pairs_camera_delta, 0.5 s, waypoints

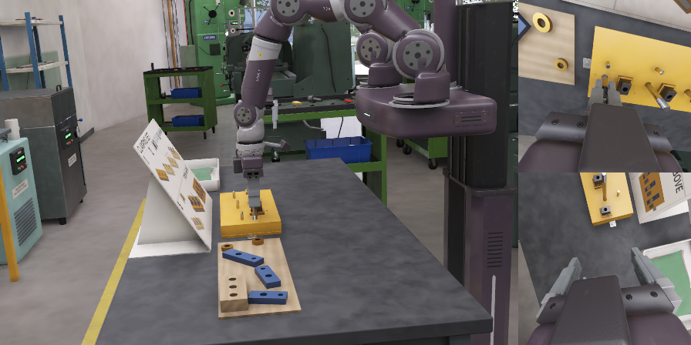R -3 -143 1844, 0 97 -26, -100 0 0, 94. L -12 72 1484, 6 97 24, -7 -24 97, 11. Base. Camera 506, -6 -97 -24

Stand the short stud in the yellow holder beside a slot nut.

R: position x=+0 y=+0 z=+0 rotation rx=+0.3 ry=-0.1 rz=+0.3 | L: position x=+0 y=+12 z=+3 rotation rx=-0.1 ry=-0.3 rz=-0.5 grip=-4 | base forward=+0 left=+0 turn_left=+0.0
